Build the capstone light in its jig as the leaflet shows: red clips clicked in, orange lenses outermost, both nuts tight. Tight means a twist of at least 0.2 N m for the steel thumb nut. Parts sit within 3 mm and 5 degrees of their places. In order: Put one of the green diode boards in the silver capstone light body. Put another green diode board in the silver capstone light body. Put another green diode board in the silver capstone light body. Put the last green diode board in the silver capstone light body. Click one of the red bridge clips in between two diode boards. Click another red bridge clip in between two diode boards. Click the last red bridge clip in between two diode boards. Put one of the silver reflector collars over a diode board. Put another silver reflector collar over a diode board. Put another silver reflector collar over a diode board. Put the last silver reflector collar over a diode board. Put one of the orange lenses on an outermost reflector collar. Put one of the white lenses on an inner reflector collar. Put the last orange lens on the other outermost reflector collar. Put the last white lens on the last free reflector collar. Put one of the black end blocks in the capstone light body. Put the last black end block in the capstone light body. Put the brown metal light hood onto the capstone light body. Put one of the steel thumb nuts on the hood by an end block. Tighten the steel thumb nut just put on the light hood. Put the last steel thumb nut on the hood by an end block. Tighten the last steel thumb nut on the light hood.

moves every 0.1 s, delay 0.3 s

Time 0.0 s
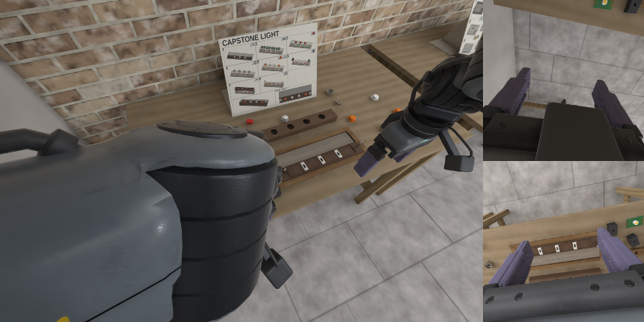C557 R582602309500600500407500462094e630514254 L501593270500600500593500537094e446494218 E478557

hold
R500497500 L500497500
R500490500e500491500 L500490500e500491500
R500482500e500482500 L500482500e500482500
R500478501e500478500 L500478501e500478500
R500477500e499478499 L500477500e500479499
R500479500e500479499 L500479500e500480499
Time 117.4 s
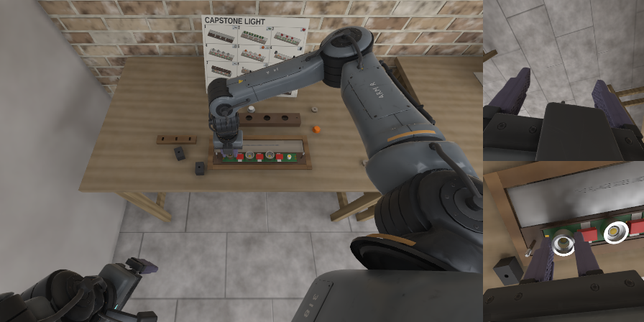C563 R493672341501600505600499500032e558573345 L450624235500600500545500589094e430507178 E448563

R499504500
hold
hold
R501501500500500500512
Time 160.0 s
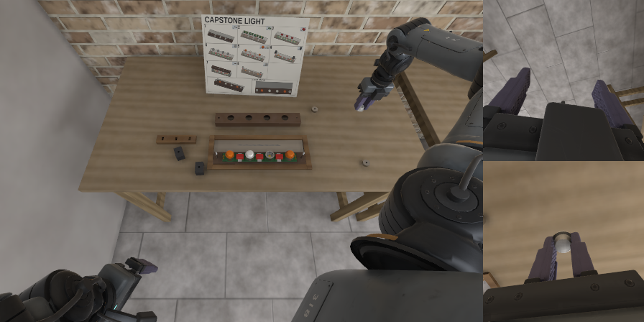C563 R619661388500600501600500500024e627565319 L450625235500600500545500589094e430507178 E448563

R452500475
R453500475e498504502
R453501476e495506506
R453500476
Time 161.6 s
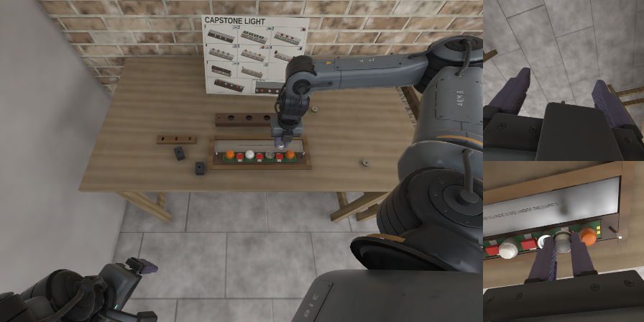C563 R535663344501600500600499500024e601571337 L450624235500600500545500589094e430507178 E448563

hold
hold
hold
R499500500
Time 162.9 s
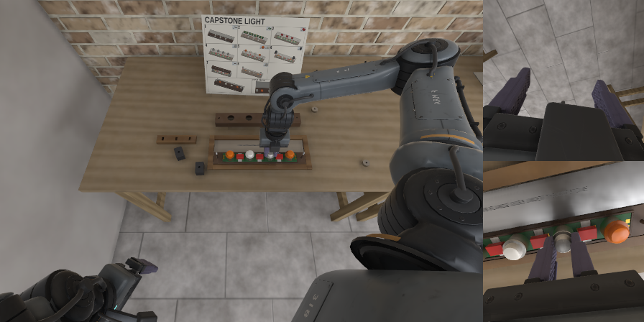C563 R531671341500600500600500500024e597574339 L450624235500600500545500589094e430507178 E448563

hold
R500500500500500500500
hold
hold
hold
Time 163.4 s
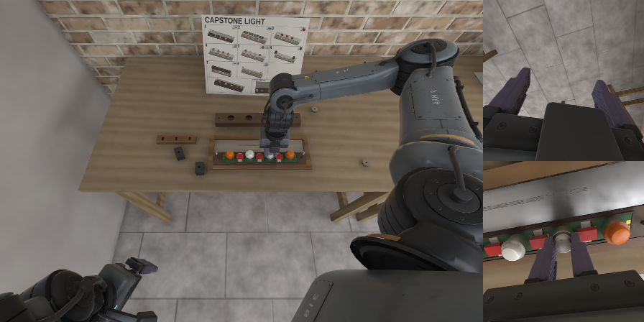C563 R531671341501600500600499500024e597574339 L450624235500600500545500589094e430507178 E448563

hold
hold
R497489500
R491480499
R477482496e481494508
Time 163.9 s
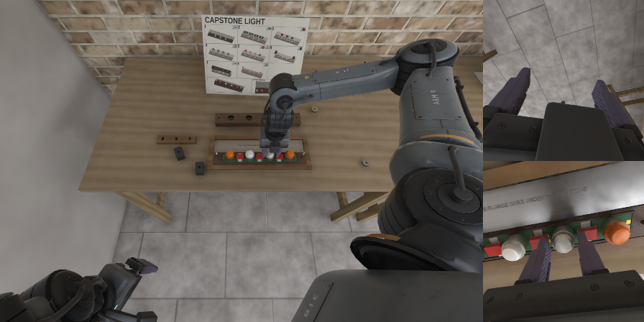C563 R531671341500600500600499500040e597574339 L450624235500600500545500589094e430507178 E448563

R463489493500499500500e465499512
R454495492e457504512
R453501490499499500500e450498511
R452502490e446490509
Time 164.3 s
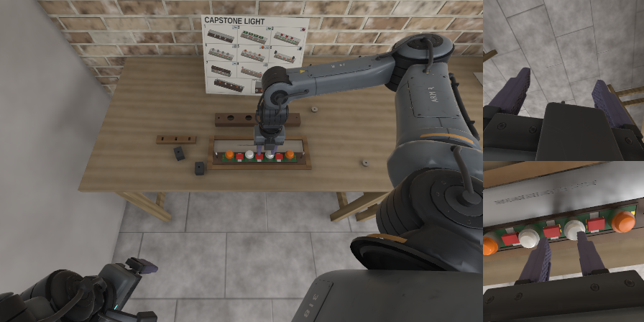C563 R521664340500600501600500501040e589572342 L450624235500600500545500589094e430507178 E448563

R452501492500499500500e447492505
R453501491500498500500e449493501
R453501491e449495498
R452501492e453500494
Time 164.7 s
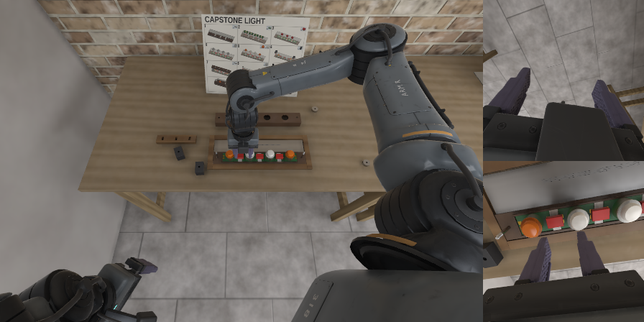C563 R500664336500600500600500502040e567570345 L450624235500600500545500589094e430507178 E448563

R453502491500499500500e454502491
R456502491
R461501492501499501500
R471500494e471496491
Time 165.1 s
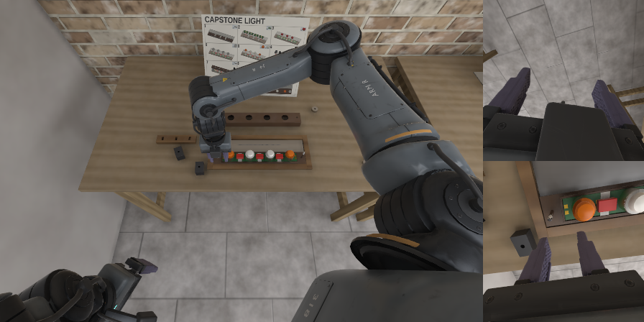C563 R478665332501600500600499504040e545570343 L450624235500600500545500589094e430507178 E448563

R482501497e480491493
R491500499
hold
R500500500
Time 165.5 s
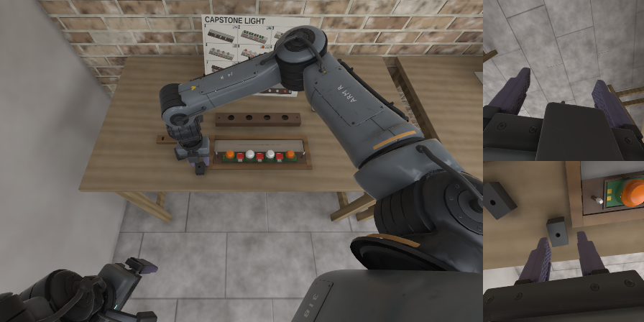C563 R465665329500600500600500505040e532568338 L450624235500600500545500589094e430507178 E448563

hold
R500501500
R500509500500499500500
R501517500499498500500
R501520499
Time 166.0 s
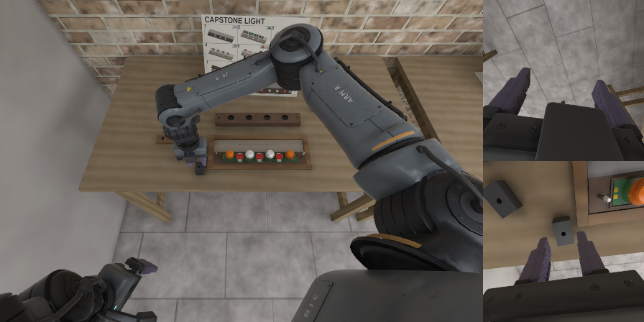C563 R464665329500600500600500505040e531568338 L450624235500600500545500589094e430507178 E448563

R500518500
R499516500
R500513500
R500507500
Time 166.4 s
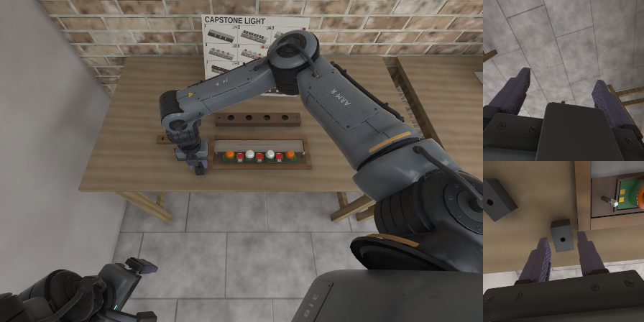C563 R465672329500600499600500507040e530572337 L450624235500600500545500589094e430507178 E448563

R500503500
hold
hold
R500500500500500500460
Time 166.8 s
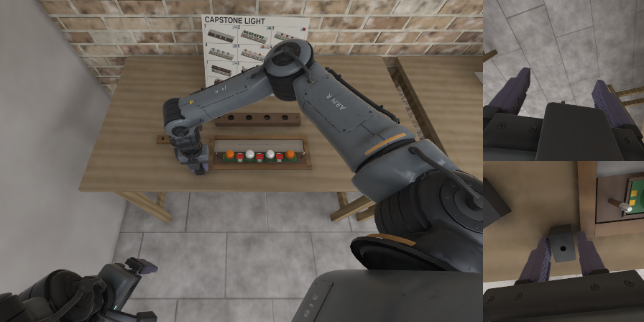C563 R464677329500600499600500507040e529574337 L450624235500600500545500589094e430507178 E448563

hold
hold
hold
hold
hold
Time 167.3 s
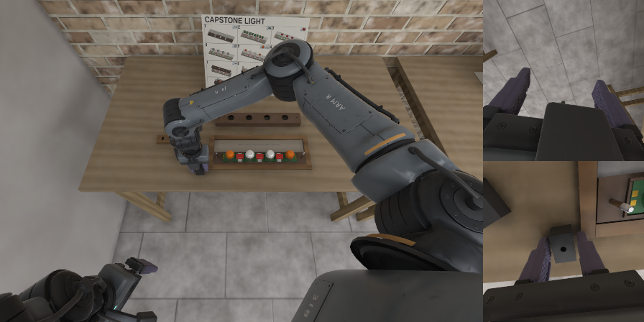C563 R464677329500600499600500507030e529574337 L450624235500600500545500589094e430507178 E448563

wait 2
R500487500
R501473500
R506462501
R513458502500501499500e515470507
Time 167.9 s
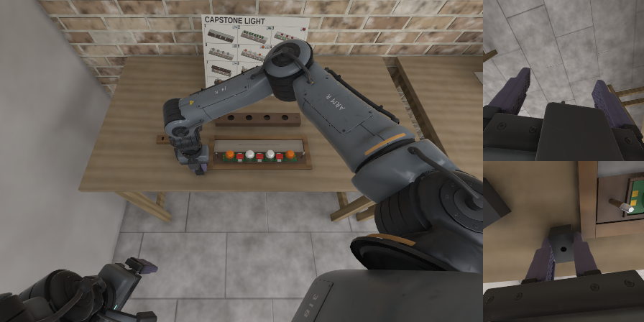C563 R464675329500600500600500507029e530573337 L450624235500600500545500589094e430507178 E448563

R529470504e527470510
R545487506500501499500e540483512
R553497506
R553499506500501500500
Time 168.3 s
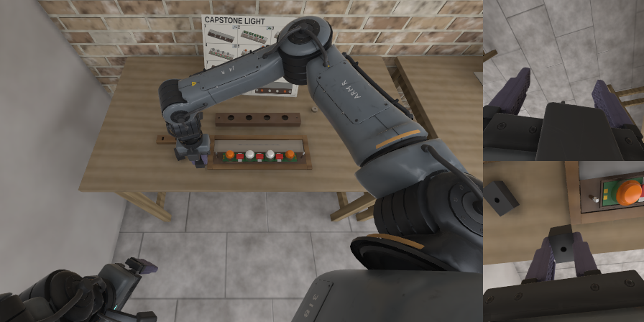C563 R471659330500600500600500506029e538562341 L450624235500600500545500589094e430507178 E448563

R552499506
R552499507
R552500507500501499500
R552500506
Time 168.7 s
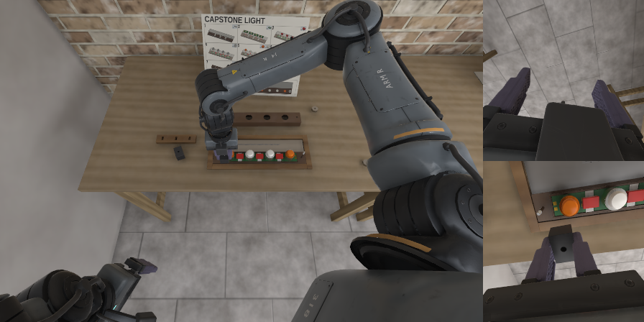C563 R495658333500600500600500505029e561561345 L450624235500600500545500589094e430507178 E448563

R552500507500501500500
R552500507500501500500e554504486
R552500506e553506482
R551500506500501499500e552511478
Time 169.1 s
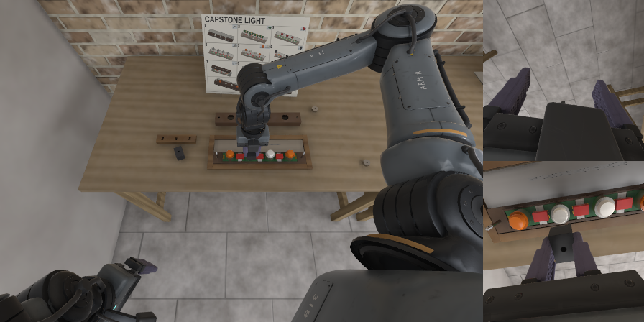C563 R518658336500600500600500503029e586563343 L450624235500600500545500589094e430507178 E448563

R552500507
R552500507500501500500
R550501506
R545503505500501500500e536502470
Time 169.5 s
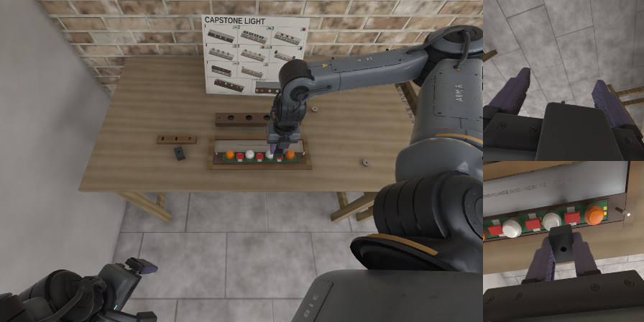C563 R541658339501600500600499502029e610568333 L450624235500600500545500589094e430507178 E448563

R533508504500501499500e522495480
R519511503e510494491
R506508502
hold
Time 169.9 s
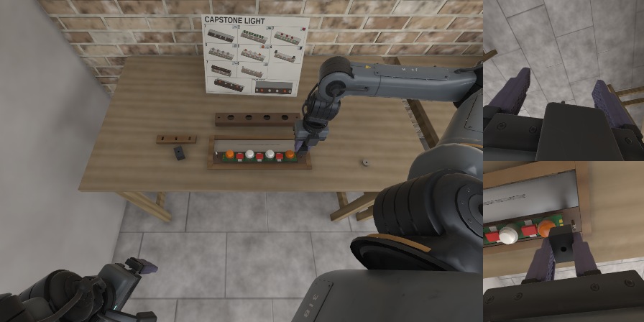C563 R560660341500600500600500500029e626570320 L450624235500600500545500589094e430507178 E448563

R500500500
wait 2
R499502500
R499504501
R500504501
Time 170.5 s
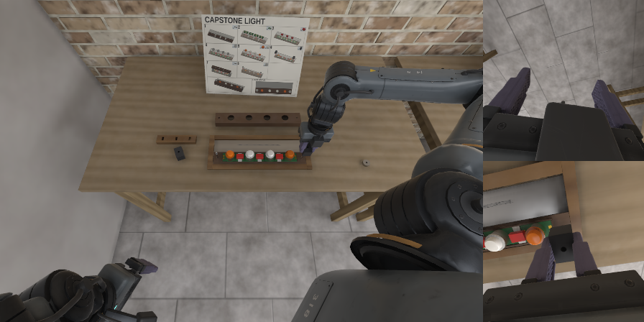C563 R562662341501600500600499500029e627569319 L450624235500600500545500589094e430507178 E448563

R500504500
R500504500
R500504500
hold
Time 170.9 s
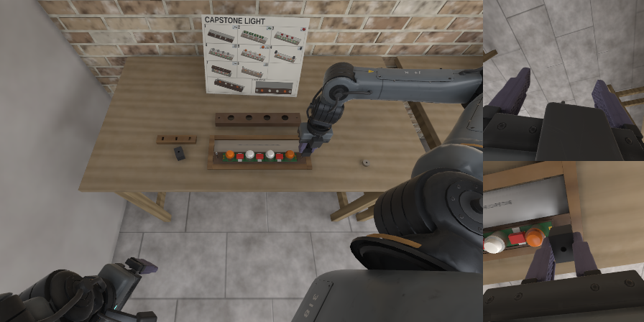C563 R562664341501600500600499500029e626569320 L450624235500600500545500589094e430507178 E448563

R500501500
hold
hold
R501504500
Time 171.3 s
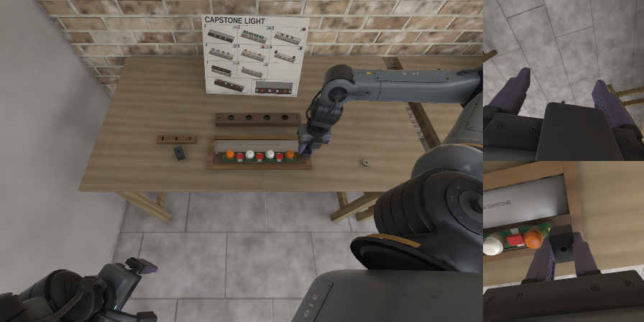C563 R562665341501600500600499500029e626569320 L450624235500600500545500589094e430507178 E448563

R501508500
R501511500
R500513500
R500514500
R501519500501501500500
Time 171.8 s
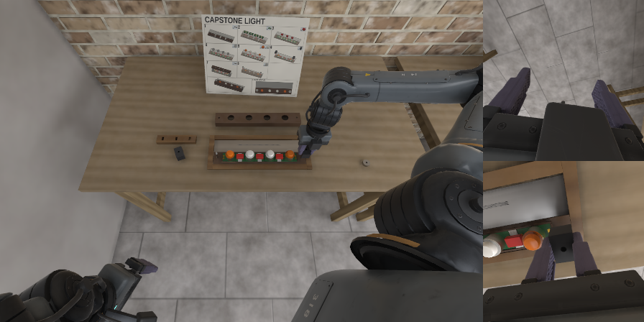C563 R562667341501600500600499500029e625569321 L450624235500600500545500589094e430507178 E448563

R501520500
R501508500
R500504501
R500503500
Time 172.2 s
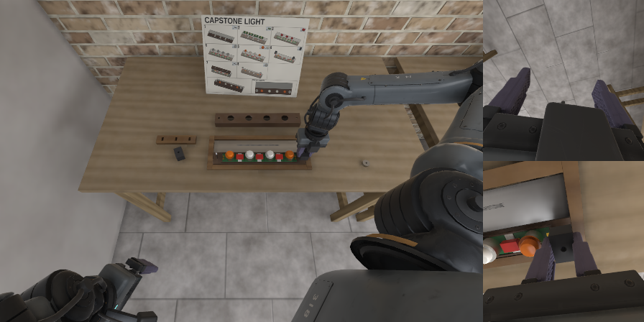C563 R562673341500600500600500500029e624569322 L450624234500600500545500589094e430507178 E448563

hold
hold
hold
R500500500500500500510
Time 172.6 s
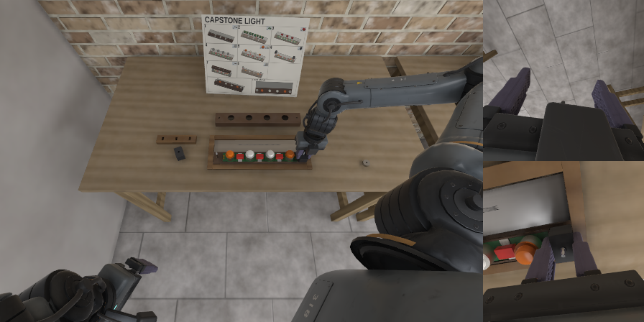C563 R562675341501600501600500500029e623569323 L450624235500600500545500589094e430507178 E448563

R500500500500500500508
hold
hold
hold
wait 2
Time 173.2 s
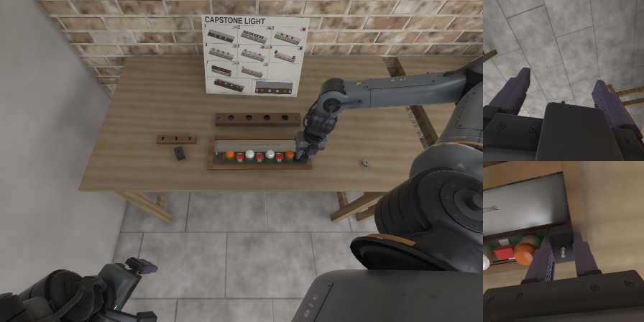C563 R562675341500600501600500500039e623569323 L450624235500600500545500589094e430507178 E448563

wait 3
R499487500
R495475500500499500500
R481474501500497500500
R464479501500495500500
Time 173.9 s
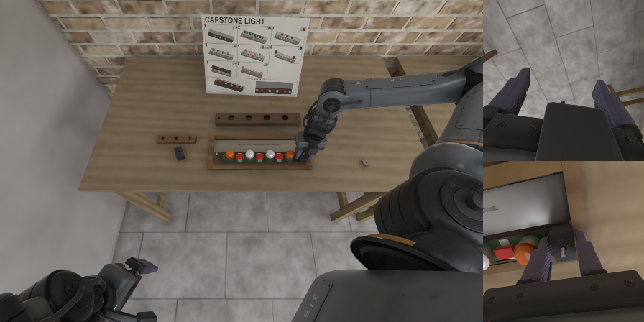C563 R562673341500600501600500500037e624569322 L450624235500600500545500589094e430507178 E448563

R452488502500494500500
R448497502499494500500
R447501501499495500500
R447501501500496500500e448498527
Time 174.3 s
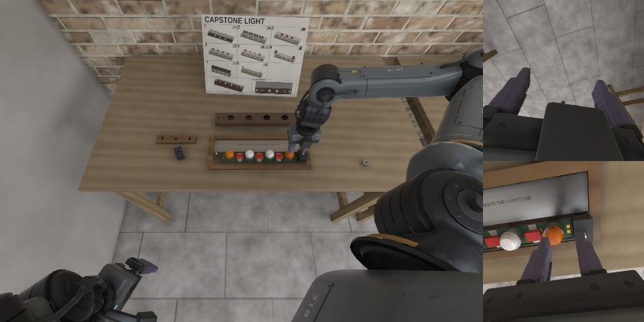C563 R548664342500600501600500506037e615569329 L450624235500600500545500589094e430507178 E448563

R447501501500495500500
R447500502500495500500
R448502501500495500500
R448501501500495500500
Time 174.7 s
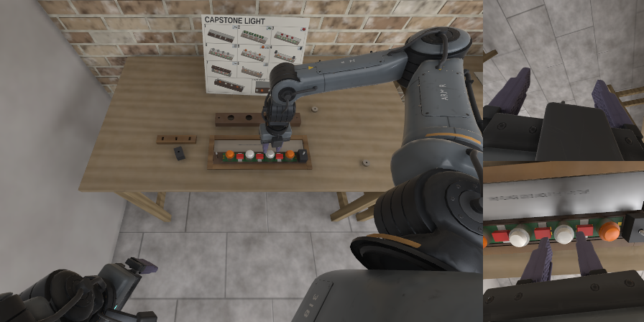C563 R524664343500600500599500514037e592568341 L450624235500600500545500589094e430507178 E448563

R448501501500495500500
R447501502500495501500
R447501501500495501500e449499498
R448501501501495500500e448498494
